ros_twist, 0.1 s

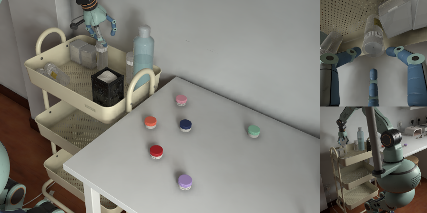R 617 12 103, 31 -15 -94, 79 60 17, 56, tips 0 -36 147, 31 19 147, -31 18 146. Base. Camera -433 -831 821, 69 37 -62, 52 -85 6

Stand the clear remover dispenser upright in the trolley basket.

twist: {linear: {x: -0.098, y: 0.093, z: 0.045}, angular: {x: -0.23, y: 0.14, z: 0.94}}
gripper: {position: 0.056}
thumb: {thumb_x: 0.000, thumb_y: 0.000, thumb_z: 0.000}
index: {index_x: 0.000, index_y: 0.000, index_z: 0.000}
middle: {middle_x: 0.000, middle_y: 0.000, middle_z: 0.000}
cmd_vel: {linear: {x: 0.000, y: 0.000}, angular: {z: 0.00}}
